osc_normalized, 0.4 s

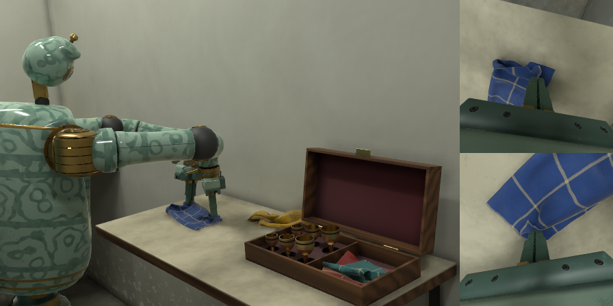R 564 -70 28, 1 -1 -100, 46 89 0, 1. L 583 102 30, -20 0 -98, 98 3 -20, 2. Base. Camera -373 -1504 586, 57 80 -21, 80 -59 -8

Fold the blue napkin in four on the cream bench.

[0.016, 0.002, -0.034, 0.000, 0.000, 0.000, 1.00, 0.014, 0.001, -0.039, 0.000, 0.000, 0.000, 1.00, 0.000, 0.000, 0.000]
